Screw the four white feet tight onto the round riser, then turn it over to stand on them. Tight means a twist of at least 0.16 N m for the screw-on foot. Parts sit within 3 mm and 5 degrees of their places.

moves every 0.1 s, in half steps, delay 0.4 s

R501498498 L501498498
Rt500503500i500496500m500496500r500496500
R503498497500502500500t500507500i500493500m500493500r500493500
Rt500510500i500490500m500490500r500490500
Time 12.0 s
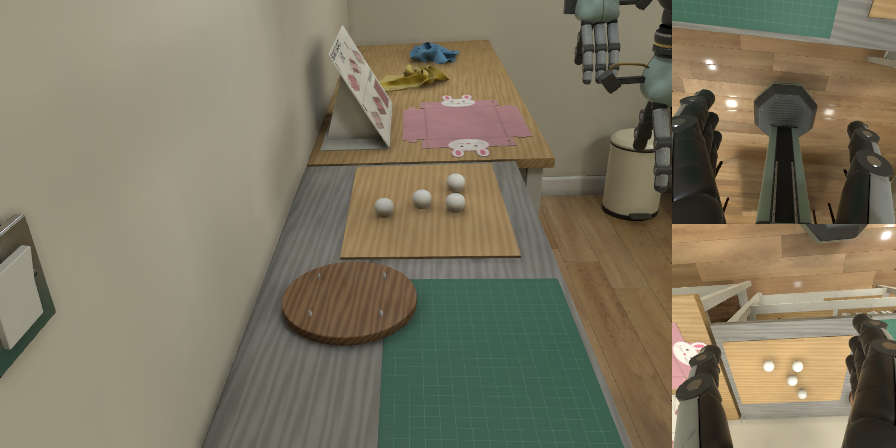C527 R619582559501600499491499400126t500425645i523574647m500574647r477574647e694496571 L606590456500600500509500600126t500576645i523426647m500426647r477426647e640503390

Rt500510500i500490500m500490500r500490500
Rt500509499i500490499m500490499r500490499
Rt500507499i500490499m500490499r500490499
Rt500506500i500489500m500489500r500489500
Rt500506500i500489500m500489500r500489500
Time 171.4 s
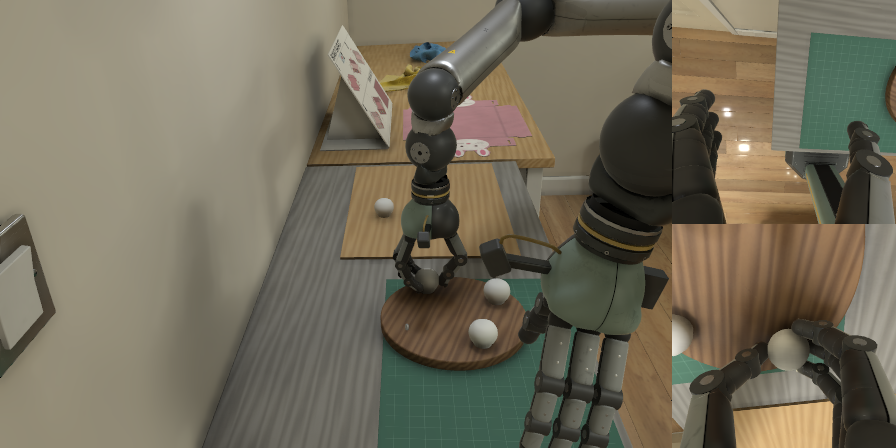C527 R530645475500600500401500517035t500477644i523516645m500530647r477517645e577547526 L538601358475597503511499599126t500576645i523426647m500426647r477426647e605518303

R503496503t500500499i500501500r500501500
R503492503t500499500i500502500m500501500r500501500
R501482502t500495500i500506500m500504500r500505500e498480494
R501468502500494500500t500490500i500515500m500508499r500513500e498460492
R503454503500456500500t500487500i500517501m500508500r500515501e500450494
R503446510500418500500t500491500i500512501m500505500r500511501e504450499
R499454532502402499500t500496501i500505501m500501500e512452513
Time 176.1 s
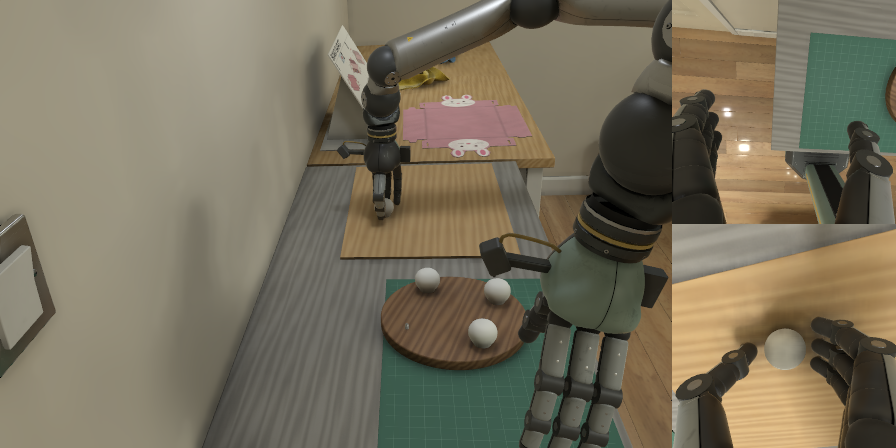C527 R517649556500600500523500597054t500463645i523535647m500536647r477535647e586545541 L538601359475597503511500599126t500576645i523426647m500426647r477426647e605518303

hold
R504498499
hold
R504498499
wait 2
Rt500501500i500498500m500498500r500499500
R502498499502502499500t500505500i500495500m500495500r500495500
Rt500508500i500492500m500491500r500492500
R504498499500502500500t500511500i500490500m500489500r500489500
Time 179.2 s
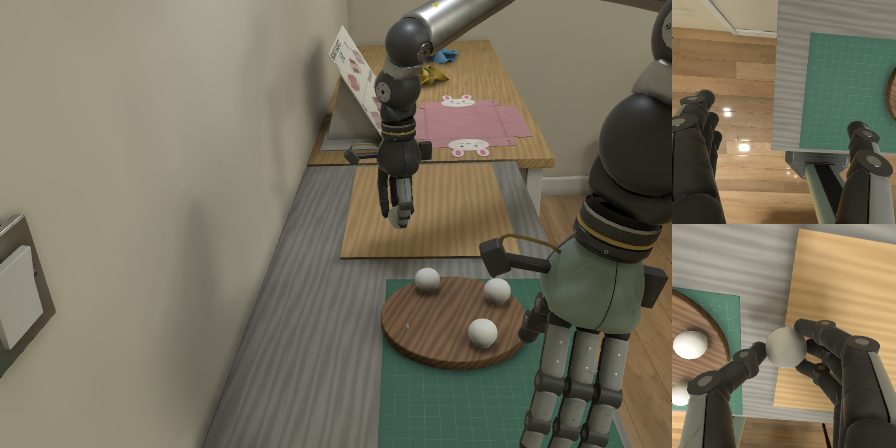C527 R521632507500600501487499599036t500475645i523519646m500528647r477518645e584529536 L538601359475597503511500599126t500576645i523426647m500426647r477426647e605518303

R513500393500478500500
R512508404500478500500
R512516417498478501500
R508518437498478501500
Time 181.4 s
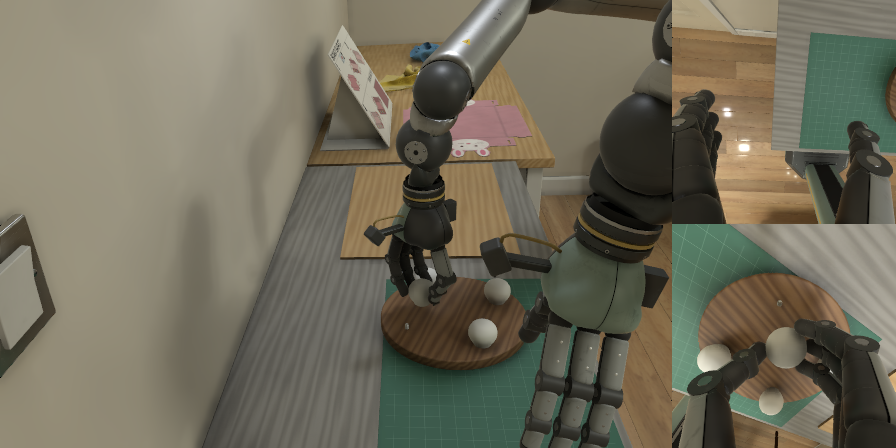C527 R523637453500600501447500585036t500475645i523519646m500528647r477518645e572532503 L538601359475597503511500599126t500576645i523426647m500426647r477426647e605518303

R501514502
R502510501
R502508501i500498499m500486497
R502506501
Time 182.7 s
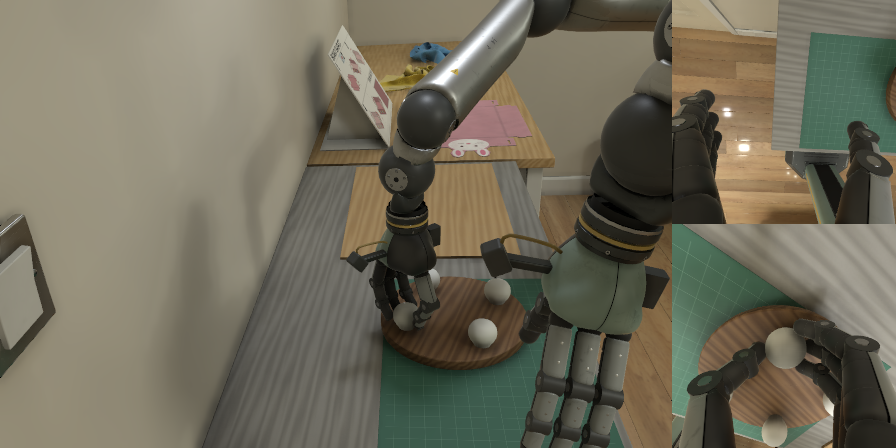C527 R518644449500600501447499585035t500475645i523518645m500528647r477518645e571539493 L538601358475597503511499599126t500576645i523426647m500426647r477426647e604518303

R501502502500616500500e497524497
R501502504500614500500e500514494 Le497498503
R501502504500614500500e500508492
R499502504498614501500e501506496
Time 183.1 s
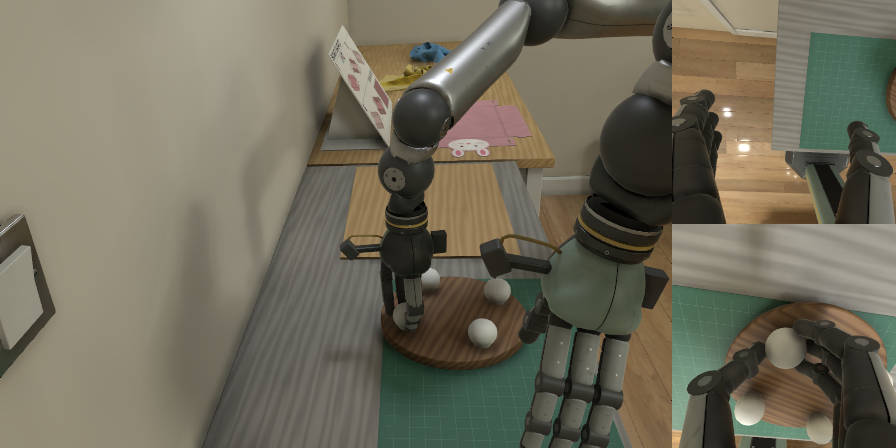C527 R517644449500600500499500600035t500475645i523518645m500528647r477517645e571543494 L538601358475597503511499599126t500576645i523426647m500426647r477426647e604518303

R501500504498616501500e501508498
R502500506498614499500e499506496
R502502506498616499500e500502494 Le497500503
R502502506500614500500
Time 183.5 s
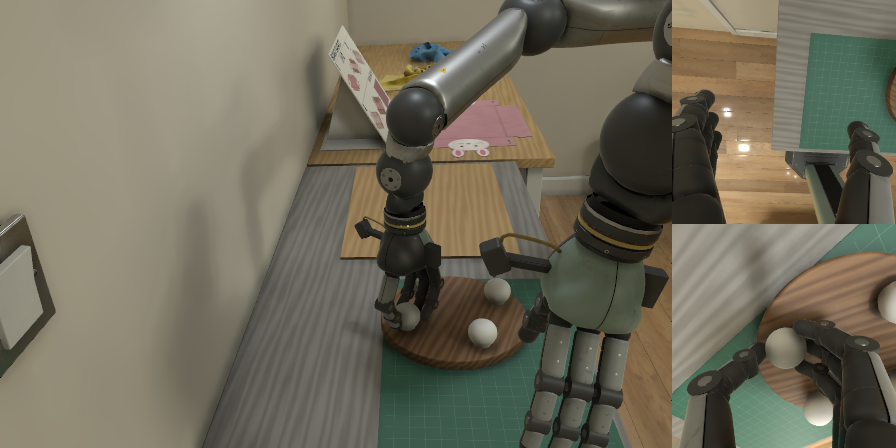C527 R517644449500600500575500566035t500475645i523518645m500528647r477517645e570546494 L538601358475597503511499599126t500576645i523426647m500426647r477426647e605517303

R502500506500614500500e501508498
R504500505500614500500e498498494
R504500505500614500500e498498494
R504500505498616501500e498504501
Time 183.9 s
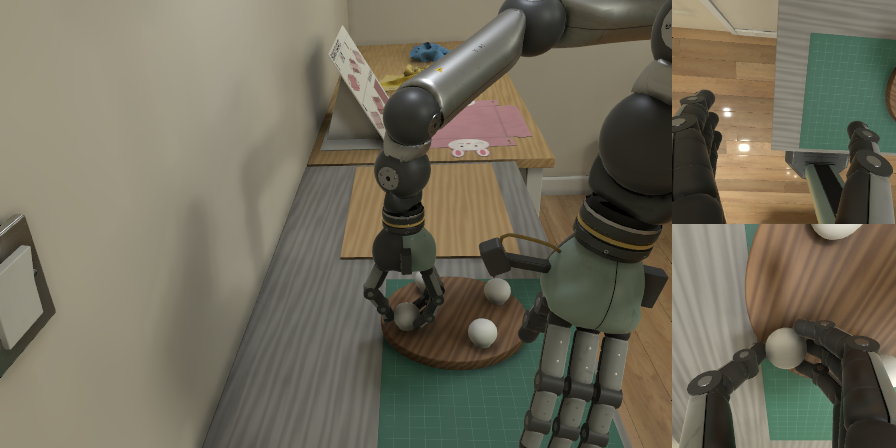C527 R517644449500600500599500486035t500475644i523518645m500528647r477517645e570546494 L538601358475597503511499599126t500576645i523426647m500426647r477426647e604517303

R504500505498614501500e498504501
R506500505499614498500e500502494
R505500503499614498500e498504492
R503500503500614500500e496504495
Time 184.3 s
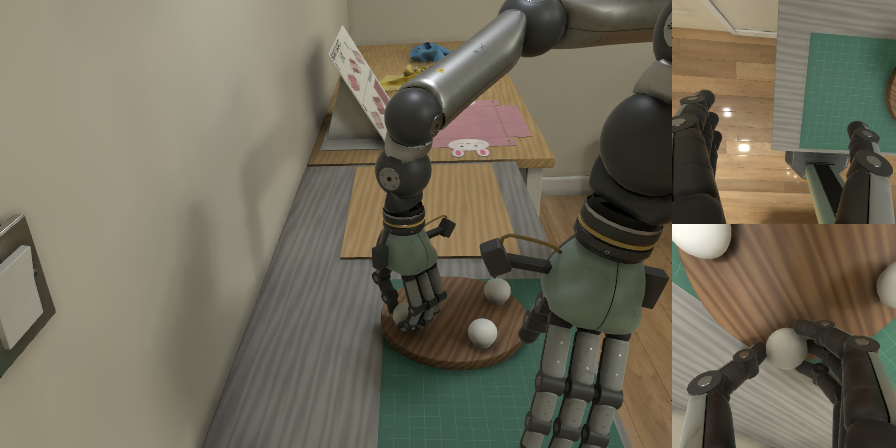C527 R517644450500600500563500423035t500475644i523518645m500528647r477517645e571547495 L538601358475597503511499599126t500576645i523426647m500426647r477426647e605517303

R505500503500614500500e501500496
R505500503498616501500e498502501
R502500501498614501500e499504498
R502500501500614500500e499502490
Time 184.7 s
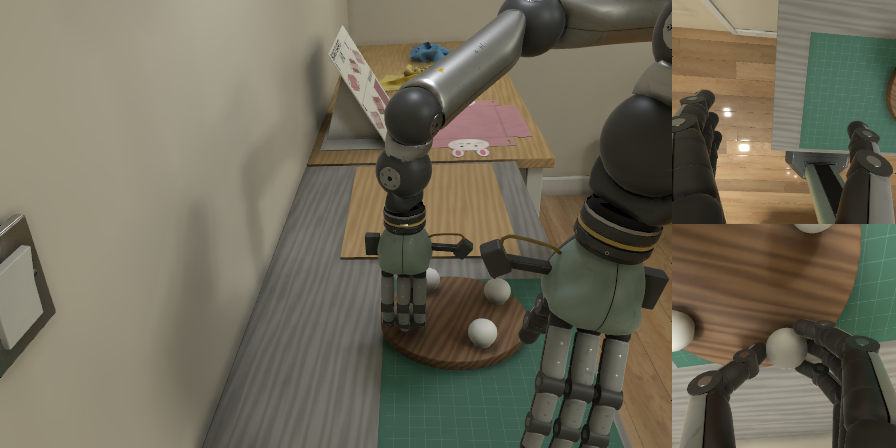C527 R517644450500600500482500402035t500475644i523518645m500528647r477517645e571547495 L538601358475597503511499599126t500576645i523426647m500426647r477426647e605518303

R502498501500616500500
R502500501500606500500
R502500501498566501500t500509498i500499500m500485496e499510498
hold
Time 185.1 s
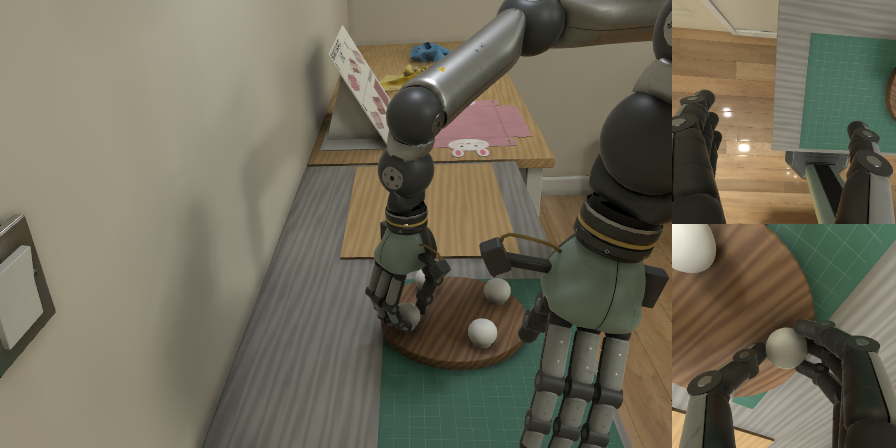C527 R518644450500600500409500458035t500475644i523518645m500528647r477517645e571547496 L538601358475597503511499599126t500576645i523426647m500426647r477426647e604517303

R503498503500504500500
hold
hold
Rt500507498m500490497
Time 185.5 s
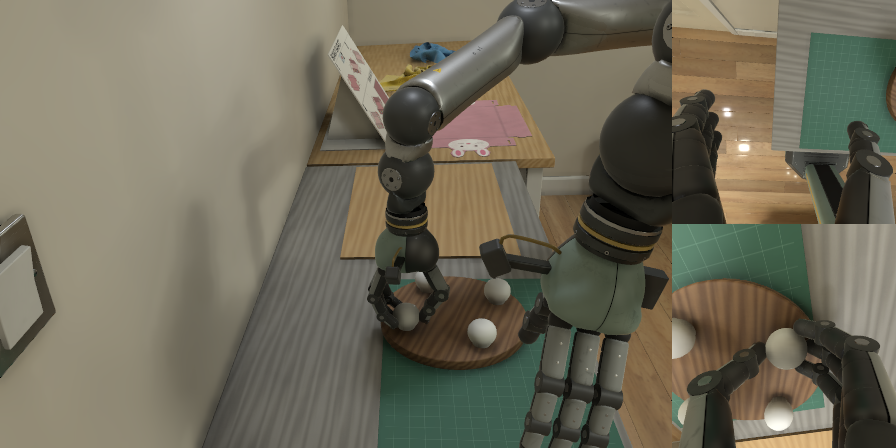C527 R518644449500600500404500527035t500475644i523518645m500528647r477517645e571549496 L538601358475597503511499599126t500576645i523426647m500426647r477426647e604517303

Rt500502499i500499500m500496499
Rt500499500i500501500m500501500
R503500503500496500500r500501500
R503500503500476500500t500499500i500502500r500502500
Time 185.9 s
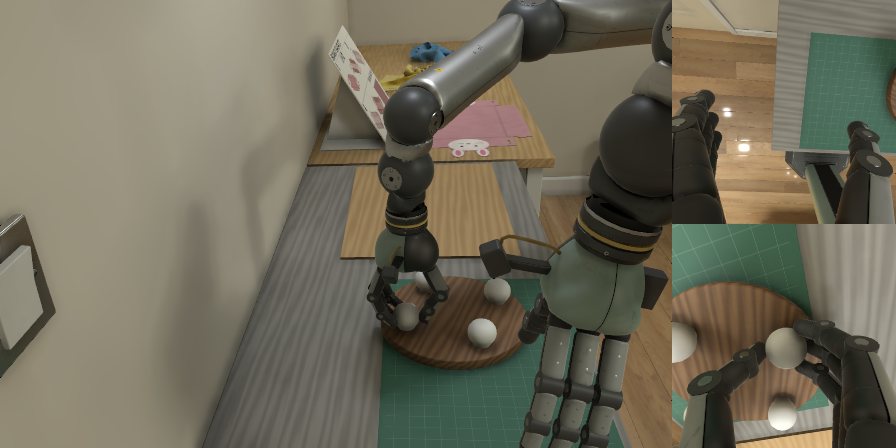C527 R518644449500600500404500529036t500475645i523518645m500528647r477517645e571549496 L538601358475597503511499599126t500576645i523426647m500426647r477426647e604517303

R502498501500452500500t500499500m500501500
R502498501500420500500t500497500i500503500m500503500r500504500
R501498502501394502500t500493500i500509501m500507500r500510501
R500496500501382502500t500492500i500511501m500506499r500512501
R502498499500382500500t500495500m500503499r500510501e500470485
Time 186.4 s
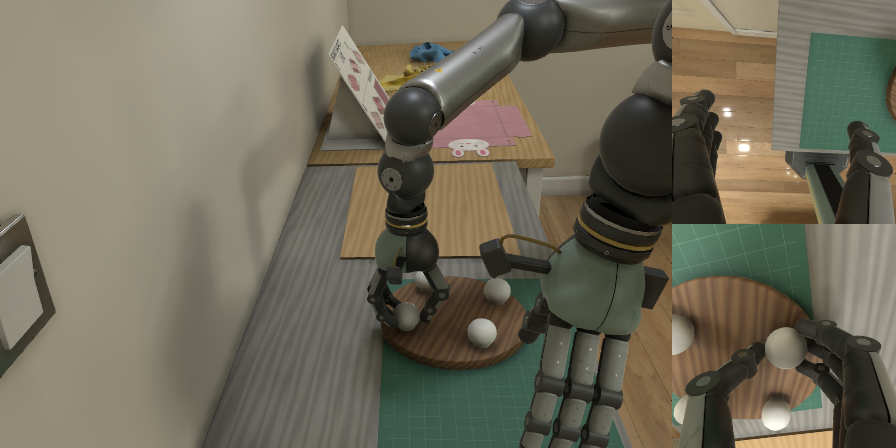C527 R518644450500600500401500517039t500473645i523520645m500530647r477518645e571549496 L538601358475597503511499599126t500576645i523426647m500426647r477426647e604517303

R501498502500380500500m500499499
R501498502500382500500i500503500m500497499
R501496502500382500500m500497500r500502500e502470480
R502498501500380500500
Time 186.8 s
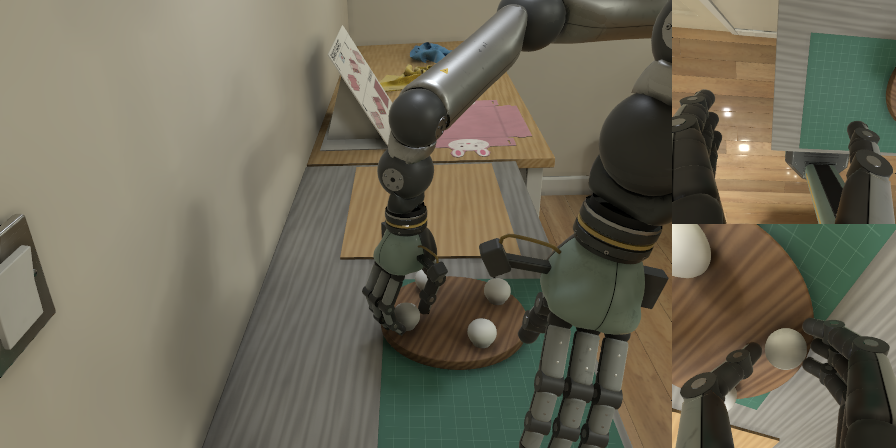C527 R517644450500600500418500443051t500467645i523528646m500535647r477528646e571545495 L538601358475597503511499599126t500576645i523426647m500426647r477426647e604517303

R500498500501380502500
R502500499501382502500
R502498501500384500500
R501496502500386500500e502492487
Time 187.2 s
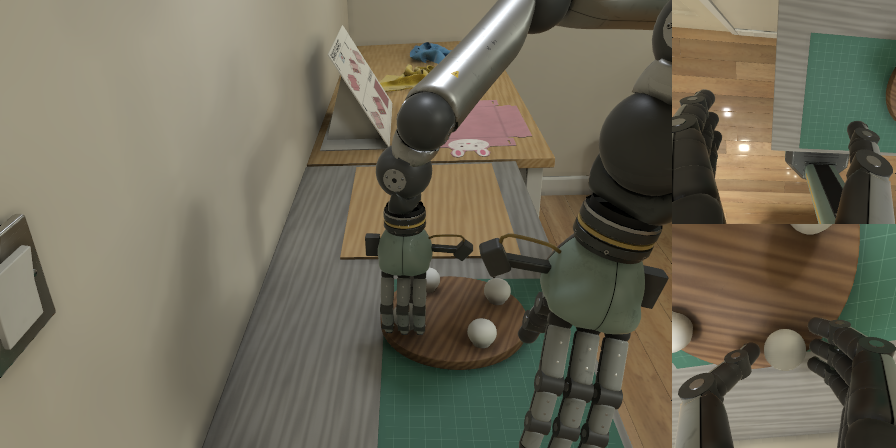C527 R517644450500600500482500402050t500466645i523532646m500533646r477532646e571538492 L538601358475597503511499599126t500576645i523426647m500426647r477426647e605518303

R502498501501388502500e500502492
R502500501501390502500e498508494
R502498501500388500500e499508496
R502498501500388500500e499508496
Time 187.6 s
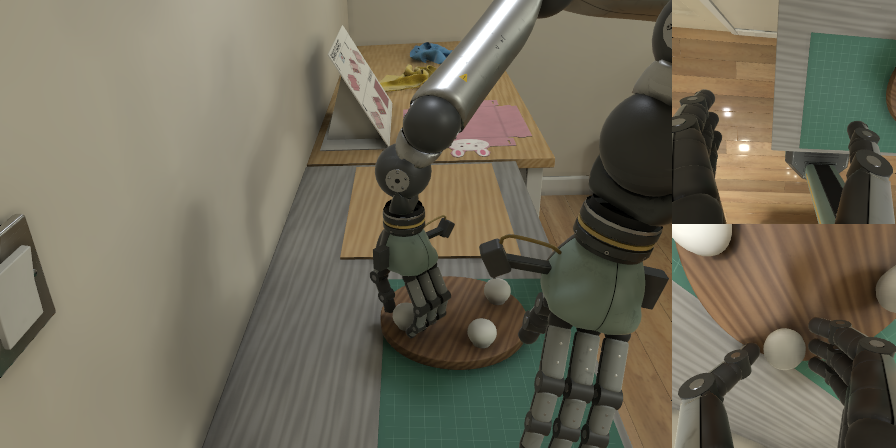C527 R517644450500600500566500424049t500466645i523532646m500532646r477532646e572531488 L538601358475597503511499599126t500576645i523426647m500426647r477426647e605518303

R502498499501388502500e499508496
R504498499501388502500e499506496
R504498499500386500500e500504494
R502498501500388500500e500506492
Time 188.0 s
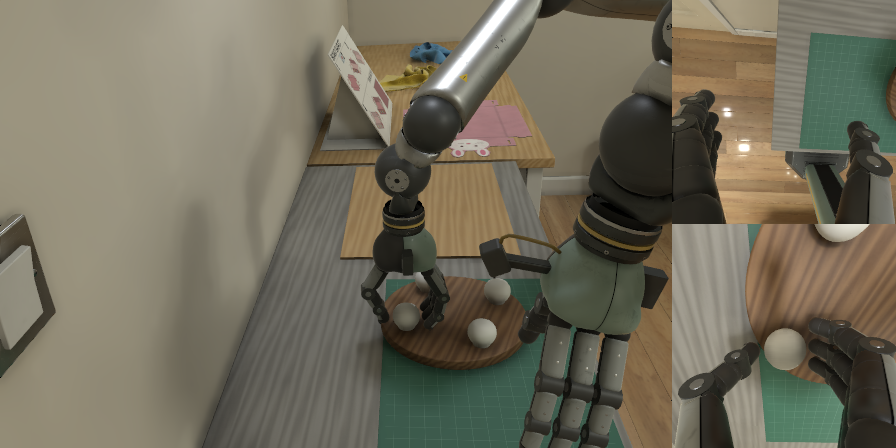C527 R517644450500600500599500510049t500466645i523532646m500532646r477532646e572531488 L538601358475597503511499599126t500576645i523426647m500426647r477426647e605517303

R502498501501388502500e499504498
R504498501501386502500e501498496
R505498503500386500500e501500496
R504498501500386500500e500502494
